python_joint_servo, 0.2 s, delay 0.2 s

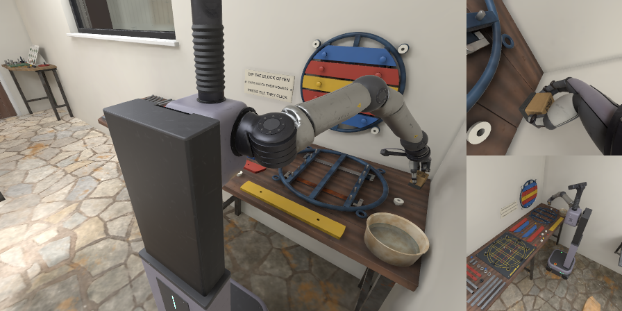R joints 113 27 -21 61 20 -10 -38, 580 -514 95, -8 -30 -95, 96 -27 0, 40, tips 13 13 105, 20 66 105, 5 66 105, -9 36 47. Torso joints 809. Base. Camera -355 -345 594, 71 49 -51, 57 -82 0
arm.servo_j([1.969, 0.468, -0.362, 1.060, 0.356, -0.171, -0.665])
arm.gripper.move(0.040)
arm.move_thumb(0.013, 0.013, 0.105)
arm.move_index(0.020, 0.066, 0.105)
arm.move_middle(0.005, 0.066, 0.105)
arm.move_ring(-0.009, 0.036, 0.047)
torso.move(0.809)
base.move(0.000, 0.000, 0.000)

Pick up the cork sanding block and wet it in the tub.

arm.servo_j([2.518, 0.680, -0.459, 1.763, 0.120, 0.191, -0.897])
arm.gripper.move(0.025)
arm.move_thumb(0.017, 0.050, 0.092)
arm.move_index(0.018, 0.047, 0.101)
arm.move_middle(0.005, 0.048, 0.099)
arm.move_ring(-0.009, 0.035, 0.047)
